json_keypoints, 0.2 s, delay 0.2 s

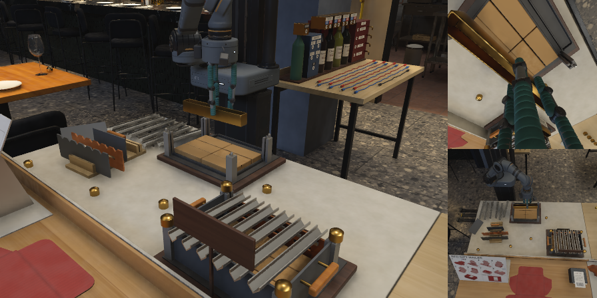R 423 349 194, 1 1 -100, -100 -4 -1, 44. Base. Camera 1200 1071 544, -67 -61 -41, -67 74 0
{"arm": {"points": [421.8, 347.5, 314.0, 455.1, 350.0, 194.4, 391.3, 347.4, 193.6]}, "base": [0.0, 0.0, 0.000]}

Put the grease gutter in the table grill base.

{"arm": {"points": [324.4, 344.5, 302.0, 352.8, 345.3, 182.1, 296.8, 343.8, 182.0]}, "base": [0.0, 0.1, 0.000]}
